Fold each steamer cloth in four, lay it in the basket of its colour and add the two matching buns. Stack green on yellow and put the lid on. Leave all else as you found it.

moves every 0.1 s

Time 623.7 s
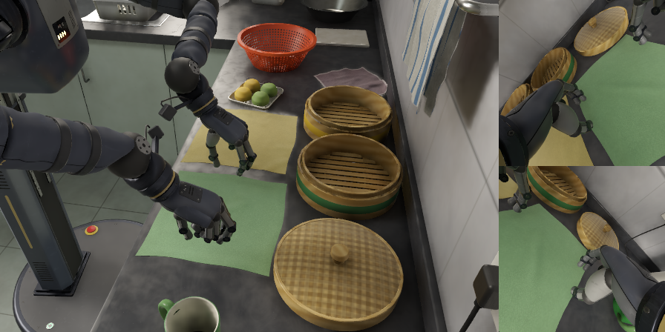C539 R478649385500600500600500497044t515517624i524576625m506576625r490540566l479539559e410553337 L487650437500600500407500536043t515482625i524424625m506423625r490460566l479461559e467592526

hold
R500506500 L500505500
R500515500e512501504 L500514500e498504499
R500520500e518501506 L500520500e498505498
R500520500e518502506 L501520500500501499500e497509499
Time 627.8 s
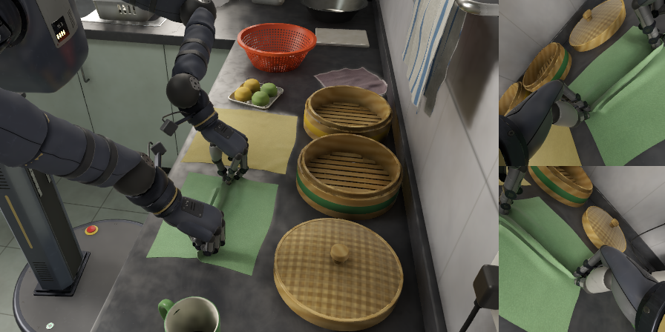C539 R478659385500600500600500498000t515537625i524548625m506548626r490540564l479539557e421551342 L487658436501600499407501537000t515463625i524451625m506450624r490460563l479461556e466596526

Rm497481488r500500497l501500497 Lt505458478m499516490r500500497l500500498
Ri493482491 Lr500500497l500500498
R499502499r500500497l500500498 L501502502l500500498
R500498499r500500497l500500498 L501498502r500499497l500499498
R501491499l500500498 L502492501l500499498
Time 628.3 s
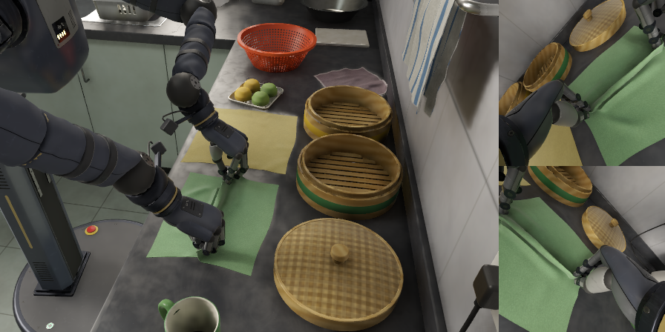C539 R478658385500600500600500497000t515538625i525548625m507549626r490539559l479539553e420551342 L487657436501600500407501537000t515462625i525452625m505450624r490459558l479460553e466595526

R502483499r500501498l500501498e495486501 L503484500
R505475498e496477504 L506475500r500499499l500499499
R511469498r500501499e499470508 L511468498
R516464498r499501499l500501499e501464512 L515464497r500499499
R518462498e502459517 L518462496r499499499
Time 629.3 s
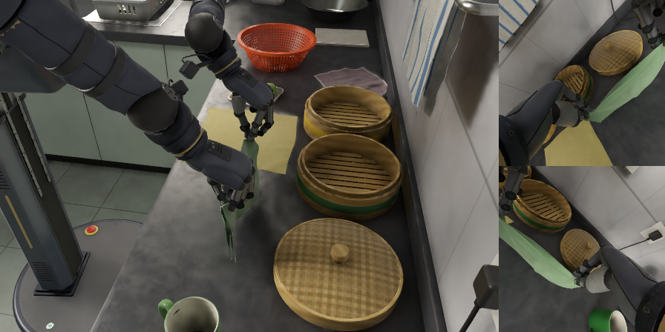C539 R491625383500600500600500497000t515538625i524548625m507549626r490543556l478542551e420518356 L500625433501600500407501537000t515462625i525452625m505450624r490457556l478458551e471578524

Re500496503
R500500500 L500500500
hold
hold
hold
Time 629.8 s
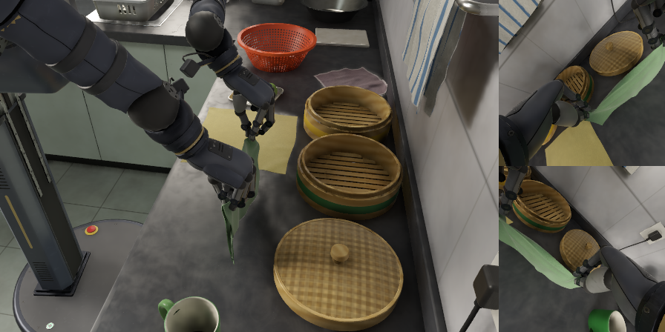C539 R491625383500600500600500497000t515538625i524548625m507549626r490543556l478542551e420517357 L500625433501600500407501537000t515462625i525451625m505450624r490457556l478458551e471577524

hold
hold
hold
hold
hold
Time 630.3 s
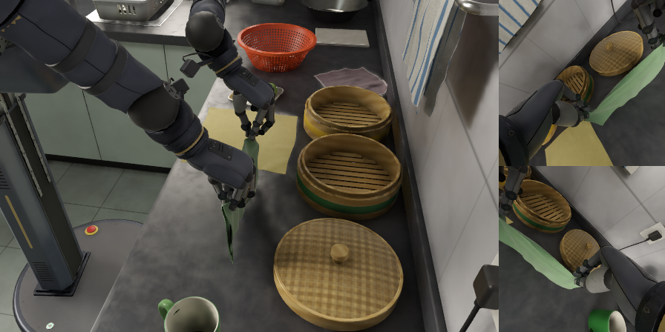C539 R491625383500600500600500497000t515538625i524548625m507549626r490543556l478542551e420517357 L500625433501600500407501537000t515462625i525451625m505450624r490457556l478458551e471577524

hold
hold
hold
hold
hold
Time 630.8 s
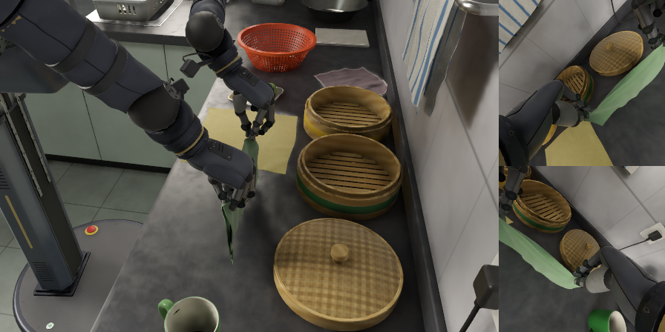C539 R491625383500600500600500497000t515538625i524548625m507549626r490543556l478542551e420517357 L500625433501600500407501537000t515462625i525451625m505450624r490457556l478458551e471577524

hold
hold
hold
hold
hold
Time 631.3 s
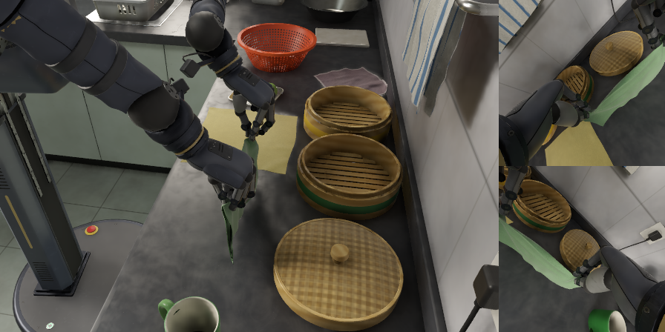C539 R491625383500600500600500497000t515538625i524548625m507549626r490543556l478542551e420517357 L500625433501600500407501537000t515462625i525451625m505450624r490457556l478458551e471577524

hold
hold
hold
hold
hold
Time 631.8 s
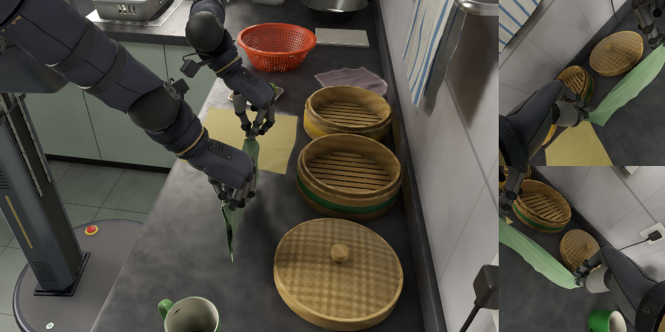C539 R491625383500600500600500497000t515538625i524548625m507549626r490543556l478542551e420517357 L500625433501600500407501537000t515462625i525451625m505450624r490457556l478458551e471577524

hold
hold
hold
hold
hold
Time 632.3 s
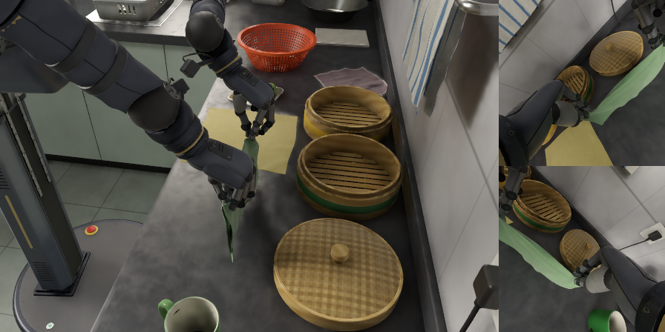C539 R491625383500600500600500497000t515538625i524548625m507549626r490543556l478542551e420517357 L500625433501600500407501537000t515462625i525451625m505450624r490457556l478458551e471577524

hold
hold
hold
hold
hold
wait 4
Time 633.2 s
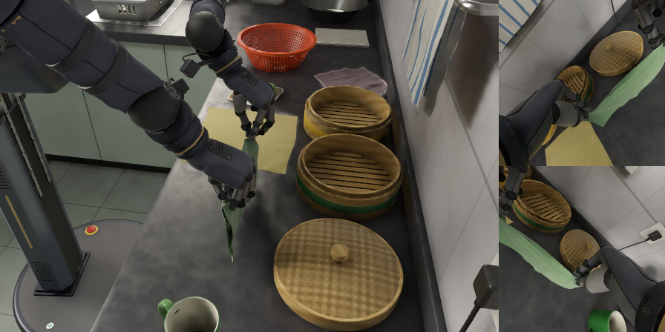C539 R491625383500600500600500497000t515538625i524548625m507549626r490543556l478542551e420517357 L500625433501600500407501537000t515462625i525452625m505450624r490457556l478458551e471577524

hold
hold
hold
hold
hold
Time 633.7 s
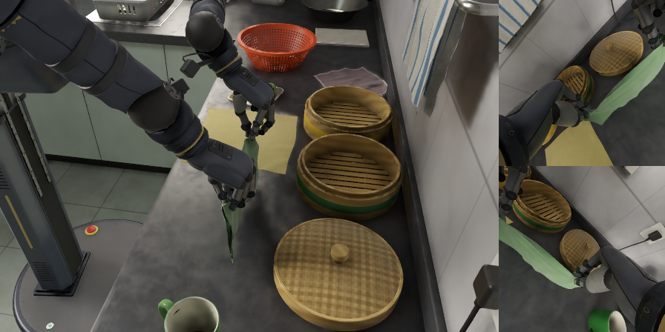C539 R491625383500600500600500497000t515538625i524548625m507549626r490543556l478542551e420517357 L500625433501600500407501537000t515462625i525452625m505450624r490457556l478458551e471577524

hold
hold
hold
hold
hold
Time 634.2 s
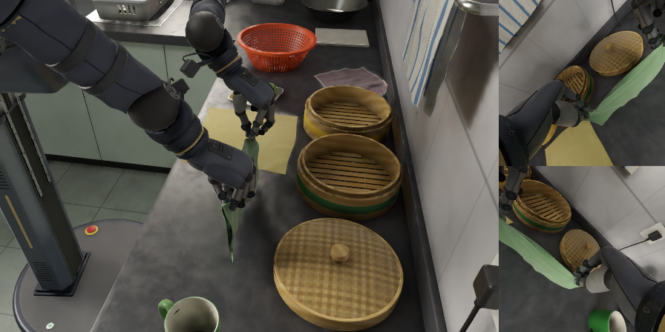C539 R491625383500600500600500497000t515538625i524548625m507549626r490543556l478542551e420517357 L500625433501600500407501537000t515462625i525452625m505450624r490457556l478458551e471577524

hold
hold
hold
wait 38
R495510501500499498500 L495509501499500498500
R488520502499499495500 L489520502499500495500
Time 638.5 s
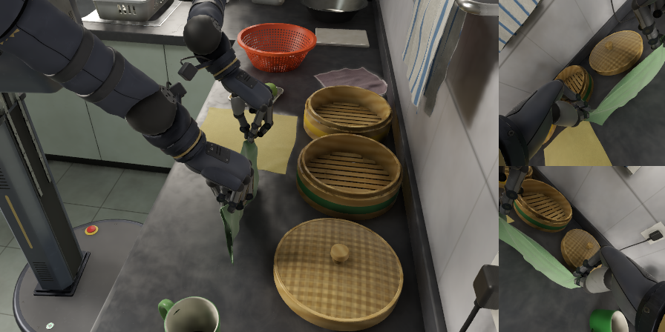C539 R490628383502600499600498498000t515538625i524548625m507549626r490543556l478542551e419520354 L499628434503600499407503537000t515462625i525452625m505450624r490457556l478458551e470578524

R480527503499500493500 L480528503499500493500
R474530504499500492500e477554465 L473531505498500492500
R470532506499500492500e477554472 L470531506498500492500
R470531508498500492500e478552478 L470530507499500493500e494520500
R470529507498500492500e479547484 L471529507499500493500e494519500
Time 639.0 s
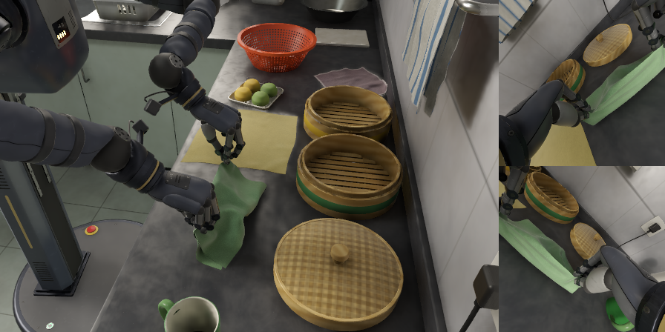C539 R477643386515599497599485498000t515538625i524548625m507549626r490543556l478542551e408548337 L486643436516599497408516537000t515462625i525452625m505450624r490457556l478458551e468589527

R471526505498500491500e483537490 L471527506498500492500e493520498
R473523504499500491500e495524496 L472524505498500492500e492520497
R475519505499500492500e528502507 L474520505499500492500e492519495
R483512505499500495500e556483520 L478517505499500493500e493516495
R494505503e544484518 L482514505499500494500e494514495
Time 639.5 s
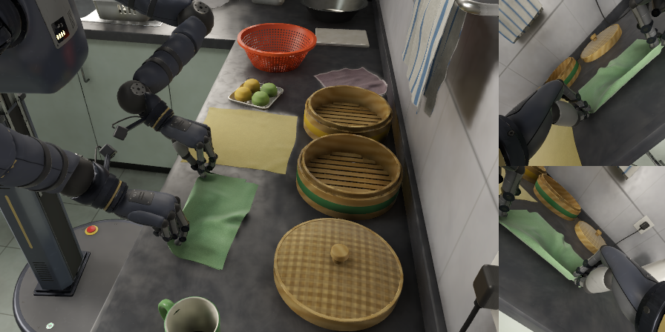C539 R464655388530595494595470499000t515538625i524548625m507549626r490543556l478542551e415556339 L471656439532595493412532536000t515462625i525452625m505450624r490457556l478458551e464600525

R500501501e517493508 L490508503499500496500e496508497
R500499499500500500500e503498502
L498500499
R500500500
L501500501
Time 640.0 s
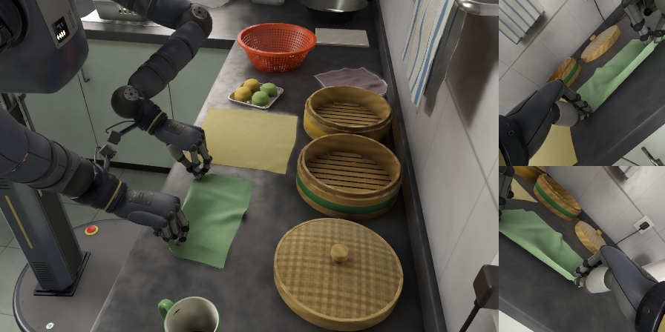C539 R464655388530595494595470498000t515538625i524548625m507549626r490543556l478542551e420554341 L469657439534594493413534536000t515462625i525452625m505450624r490457556l478458551e463602524

hold
L501500501
L501500501
hold
R500500500
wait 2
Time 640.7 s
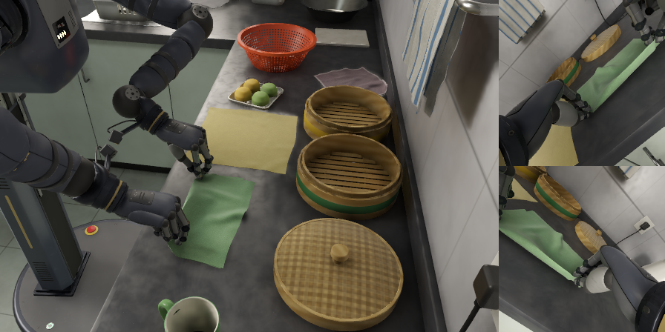C539 R464655388529595494596470498000t515538625i524548625m507549626r490543556l478542551e420554341 L470657440534594493413534536000t515462625i525452625m505450624r490457556l478458551e463602525

hold
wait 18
Rt504535483i495487494m498486491r500500501l500500501 L500499501t505465483i494514494m500511493r500500501
R500499500t501512494i499504500m499503497r500500503l501499503 Lt502488494i499497499m501495498r500501502l500500503
Rt500487499i502523502m500519500r500498509l501498507 L500499500t501513499i501477502m502482501r500502506l501502506
R500499500t500479499i501523500m500523500l501498505 L500499500t500523500i498473501m503475502r500502509l501502507
